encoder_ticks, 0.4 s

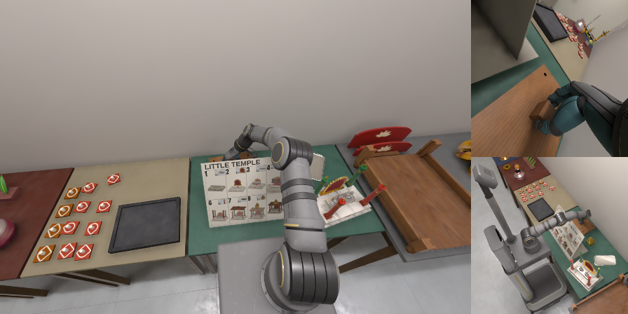R joints 11 70 22 61 14 50 -109, 577 99 40, 11 -10 -99, -7 99 -11, 29, tips 13 17 104, 18 59 106, 3 60 105. Torso joints 582. Base. Camera 16 150 789, 62 -7 -78, -12 -99 0
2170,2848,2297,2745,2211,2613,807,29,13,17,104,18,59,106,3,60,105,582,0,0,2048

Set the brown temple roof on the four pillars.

2170,2836,2298,2751,2211,2618,812,15,14,34,100,18,49,102,4,55,103,583,0,0,2048
